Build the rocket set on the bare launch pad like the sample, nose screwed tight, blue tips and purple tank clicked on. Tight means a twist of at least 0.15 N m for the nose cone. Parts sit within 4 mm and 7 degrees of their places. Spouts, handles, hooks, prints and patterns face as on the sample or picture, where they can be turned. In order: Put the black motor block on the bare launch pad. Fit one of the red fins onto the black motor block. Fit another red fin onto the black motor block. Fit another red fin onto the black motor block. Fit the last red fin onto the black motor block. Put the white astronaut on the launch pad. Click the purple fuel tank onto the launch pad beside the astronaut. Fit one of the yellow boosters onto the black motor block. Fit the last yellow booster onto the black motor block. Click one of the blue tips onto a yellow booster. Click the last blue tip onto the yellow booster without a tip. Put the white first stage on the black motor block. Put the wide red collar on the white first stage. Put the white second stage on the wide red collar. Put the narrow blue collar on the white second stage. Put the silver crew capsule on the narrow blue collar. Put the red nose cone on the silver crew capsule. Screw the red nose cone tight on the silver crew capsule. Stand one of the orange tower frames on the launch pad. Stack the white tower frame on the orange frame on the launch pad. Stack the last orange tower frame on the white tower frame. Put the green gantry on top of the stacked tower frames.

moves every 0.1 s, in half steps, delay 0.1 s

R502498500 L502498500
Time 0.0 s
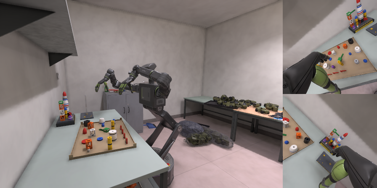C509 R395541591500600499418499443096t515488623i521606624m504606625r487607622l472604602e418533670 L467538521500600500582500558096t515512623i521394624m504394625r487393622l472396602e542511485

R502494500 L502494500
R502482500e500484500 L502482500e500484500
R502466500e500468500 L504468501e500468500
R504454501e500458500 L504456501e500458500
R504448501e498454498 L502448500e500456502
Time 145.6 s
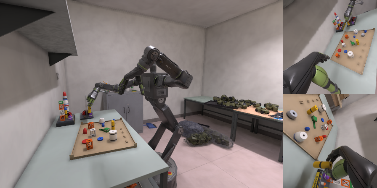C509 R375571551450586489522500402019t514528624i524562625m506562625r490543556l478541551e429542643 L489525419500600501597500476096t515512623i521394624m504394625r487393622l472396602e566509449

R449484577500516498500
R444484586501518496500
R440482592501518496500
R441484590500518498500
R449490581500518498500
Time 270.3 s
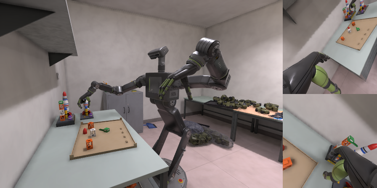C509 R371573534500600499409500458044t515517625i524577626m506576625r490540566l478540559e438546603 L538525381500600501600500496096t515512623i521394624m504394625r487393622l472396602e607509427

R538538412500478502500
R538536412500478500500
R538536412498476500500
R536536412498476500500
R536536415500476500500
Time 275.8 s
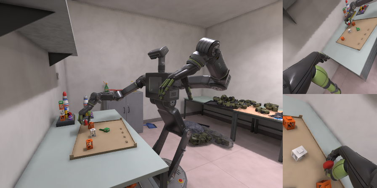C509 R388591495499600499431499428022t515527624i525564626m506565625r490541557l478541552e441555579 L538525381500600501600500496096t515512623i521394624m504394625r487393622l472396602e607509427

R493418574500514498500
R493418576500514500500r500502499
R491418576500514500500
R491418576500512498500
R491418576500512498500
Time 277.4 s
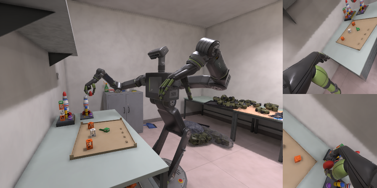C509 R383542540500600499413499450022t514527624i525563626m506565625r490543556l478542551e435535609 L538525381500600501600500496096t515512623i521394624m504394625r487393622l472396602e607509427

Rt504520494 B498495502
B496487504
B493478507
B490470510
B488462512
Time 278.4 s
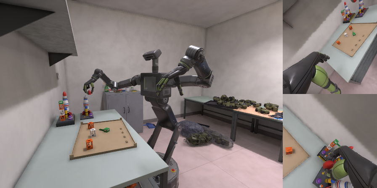C509 R372542561500600499418499443022t515527624i525564626m506564625r490543556l478542551e420535632 L538525415500600501600500503096t515512623i521394624m504394625r487393622l472396602e604509461

B481435521
B481436520
B481437520
B481439520
Rt501521494i497488496 B482444518
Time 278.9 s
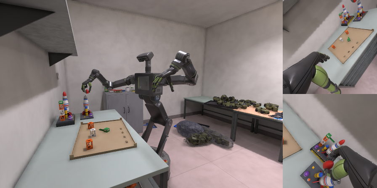C509 R357542581500600499422499437022t515527624i525564626m506564625r490543556l478542551e400535655 L535525449500600501599500511096t515512623i521394624m504394625r487393622l472396602e597509500

B484448516
B486454515
B488461513
B490469510
B493477507
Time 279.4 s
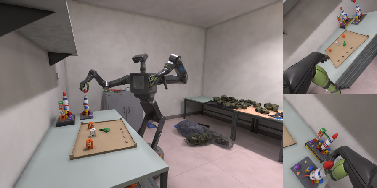C509 R346542596500600499426499432022t514527624i524564626m506564625r490543556l478542551e383535672 L530524474500600500599500517096t515512623i521394624m504394625r487393622l472396602e589509530

B496486505
hold
hold
hold
hold
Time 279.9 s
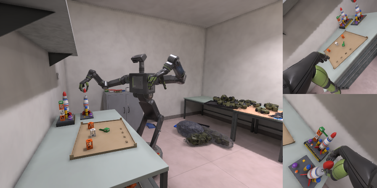C509 R344542597500600499427499432022t514527624i524564626m506564625r490543556l478542551e379535676 L530525477500600501598500518096t515512623i521394624m504394625r487393622l472396602e587509537

R498498508500502500500
hold
hold
hold
hold
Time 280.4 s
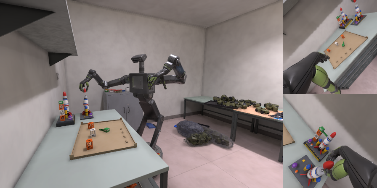C509 R344542598500600499427499432022t514527624i524564626m506564625r490543556l478542551e379535677 L530525478500600501598500518096t515512623i521394624m504394625r487393622l472396602e588509537

R502498502
R500498508
R500500512498500502500
R499500514
R499500514498500502500
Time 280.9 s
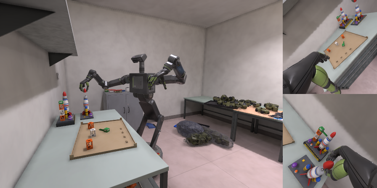C509 R344542599499600498427498432022t514527624i524564626m506564625r490543556l478542551e379535678 L530525478500600501598500518096t515512623i521394624m504394625r487393622l472396602e587509537

R500502510498500502500
R501506506
R501510506
R501510504
R500510502
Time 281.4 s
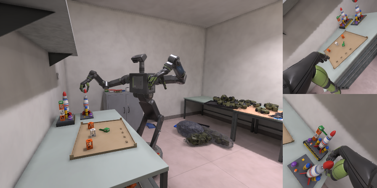C509 R344544600498600497427497432022t514527624i524564626m506564625r490543556l478542551e380536681 L530525478500600501598500518096t515512623i521394624m504394625r487393622l472396602e587509537

R500510502
R499510504
R501508504
R502508502
R500510502
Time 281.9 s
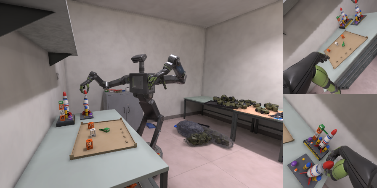C509 R344547601498600498427497432022t514527624i524564626m506564625r490543556l478542551e380537682 L530525478500600501598500518096t515512623i521394624m504394625r487393622l472396602e587509537

R500510502t503521494m500491496
R502510502
R502508502
R500508502
R500510502
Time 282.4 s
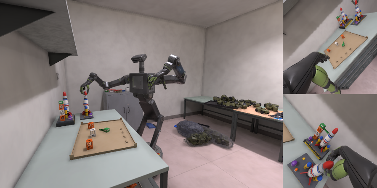C509 R344550600498600498427497432022t515527624i524564626m507564625r490543556l478542551e381539683 L530525478500600501598500518096t515512623i521394624m504394625r487393622l472396602e587509537

R502510502t502515497i498491498m500494498
R502506502
Rt503516496
Rt503518495i499490497m499493497
R502504500500500500500t503520494i498489496m499491496
Rt503521494i498488496
Re498490508
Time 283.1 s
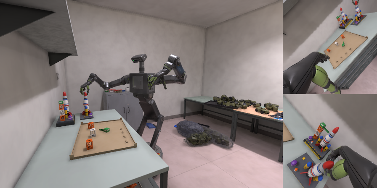C509 R344552601498600497426497432022t514527625i524563626m506564625r490543556l478542551e381539684 L530525478500600501598500518096t515512623i521394624m504394625r487393622l472396602e587509537

Re494470517
Re494462521
Re494458521
Re494458517
Re497462516
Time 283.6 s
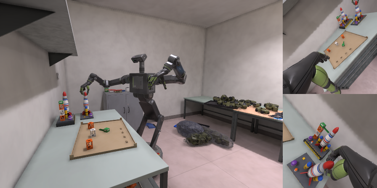C509 R344552600498600497426497432022t514527625i524563626m506564625r490543556l478542551e379529689 L530525478500600501598500518096t515512623i521394624m504394625r487393622l472396602e587509537

Re498464512
Re498466510
R502502502e498466508
Re500468510
Re499466506
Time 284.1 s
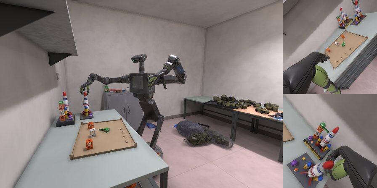C509 R344552600498600497426497432022t514527625i524563626m506564625r490543556l478542551e379521691 L530525478500600501598500518096t515512623i521394624m504394625r487393622l472396602e587509537

Re499468506
Re501470504 Le500502500
Re502470502 Le498500500
Re502474502
Re502472500
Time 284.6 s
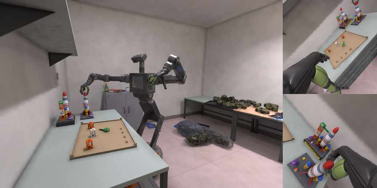C509 R344552600498600497426497432022t514527625i524563626m506564624r490543556l478542551e379513693 L530525478500600501598500518096t515512623i521394624m504394625r487393622l472396602e587509537

Re502466498
Re502472498
R500500502e503470496
Re502478498
hold
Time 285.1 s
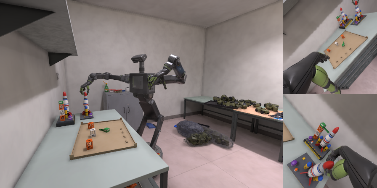C509 R344552600499600497426497432022t514527625i524563626m506564624r490543556l478542551e380504693 L530525478500600501598500518096t515512623i521394624m504394625r487393622l472396602e587509537

hold
R500502502502500498500
R500502500504504499500t503519494i498490497m500493497
R500502500502524498500t503517495i498491497
R502502502500548498500m500494498
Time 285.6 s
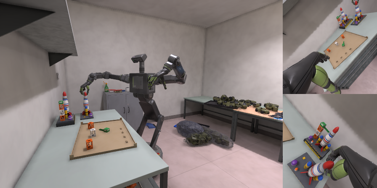C509 R344552600499600499424499435022t514526624i523563626m506564624r490543556l478542551e380503691 L530525478500600501598500518096t515512623i521394624m504394625r487393622l472396602e587509537

R502502502500568500500t503516496i499492498e494478458
R502502500500578500500
R502502500500564500500t502515496i499492498m501495498
R502502500500544500500
R502502502500534500500
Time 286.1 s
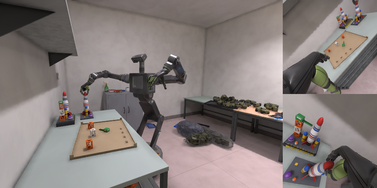C509 R344552600500600498401499483022t513527624i524563626m506565625r490543556l478542551e378499682 L530525478500600501598500518096t515512623i521394624m504394625r487393622l472396602e587509537

R502502502500532500500t505514497
R502502500502530498500
R502502500500534498500m499494498e502486462
R502502500500556500500
R502502500500578500500
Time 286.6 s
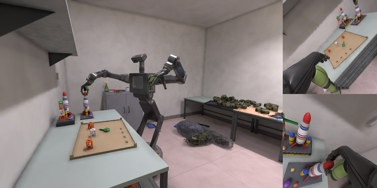C509 R344552600500600498402500520023t514527624i524563626m506565625r490543556l478542551e378496670 L530525478500600501598500518096t515512623i521394624m504394625r487393622l472396602e587509537

R502502498500588498500
R502502498500586498500
R502502498500560500500e510502441
R502502498500534500500
R502502500500522500500
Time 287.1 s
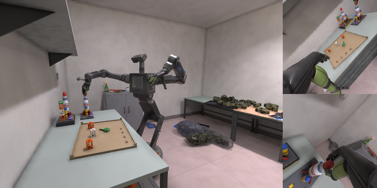C509 R344552600499600499434500575022t514527624i524564626m506566625r490543556l478542551e380497655 L530525478500600501598500518096t515512623i521394624m504394625r487393622l472396602e587509537

R502502500500520500500
R502502498498518498500e506494479
R502502498498516498500
R502502498500510500500
R502502498500504500500
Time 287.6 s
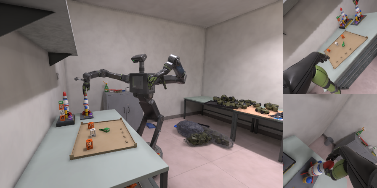C509 R344552600500600499449501586022t514528624i524565626m506566625r490543556l478542551e381496650 L530525478500600501598500518096t515512623i521394624m504394625r487393622l472396602e587509537

hold
hold
R502504500t502506499i499495499m500496499
R502504502498494500500t499500500i500499500m500499500
R502504502498472500500t500498500i500502500m500502500e497488524
R500502502500446498500t500496500i500504500m500504500
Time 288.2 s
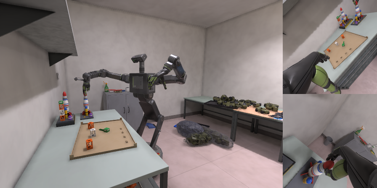C509 R344552600499600499449500586024t514527625i524565626m506566625r490543556l478542551e381496650 L530525478500600501598500518096t515512623i521394624m504394625r487393622l472396602e587509537

R499500504500420498500t500494500i499508499m500507500r500499502l500499501
R501498506498402500500t501496500m500506500r500497503l501498505
R501496506498394500500i500503499m500502500r500498506l500499503e492500598
R501496504500394500500m500499500r500499504l501498503
R499498504500394500500i500499500l501498503
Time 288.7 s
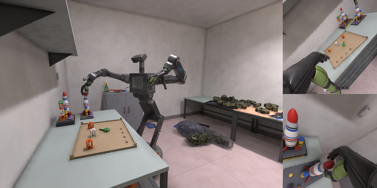C509 R344553600500600499403500526037t515521624i523573625m506574625r490540560l478540555e379494670 L530525478500600501598500518096t515512623i521394624m504394625r487393622l472396602e588509537

R499500504498396500500r500500502
R497498504498402500500l500500502e508522571
R497498504498408500500r500500502
R498498502498414500500r500500502l500500501
R500498502500422500500r500500502l500500501
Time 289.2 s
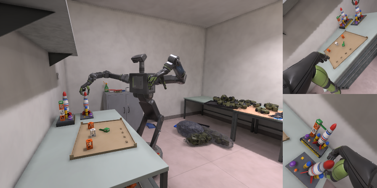C509 R344553601500600499424499435036t515521624i523572625m506572625r490540563l479539558e380501692 L530525478500600501598500518096t515512623i521394624m504394625r487393622l472396602e587509537

R499498504500424500500r500500502l500500501
R497498504498424500500
R498498502498424500500e489524473
R500498500500422500500e486534458
R502500502500412500500
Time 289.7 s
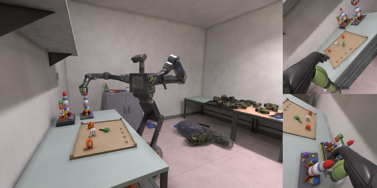C509 R343552601500600499487499401036t515521624i523572625m506572625r490540566l478539559e379506691 L530525478500600501598500518096t515512623i521394624m504394625r487393622l472396602e587509537

R502500502500404500500
R502498500500412502500
R502498500500428502500
R502498502500456500500
hold
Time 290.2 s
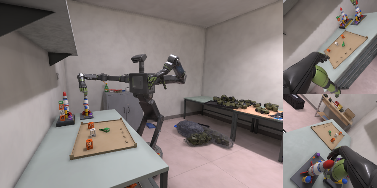C509 R343553600500600499562499421036t515521624i523572625m506572625r490540566l478539559e376511671 L530525478500600501598500518096t515512623i521394624m504394625r487393622l472396602e587509537

hold
hold
Rt500505500i500496500m500496500
R500498502500506502500
R502498500500526502500t500505500i500495500m500496500
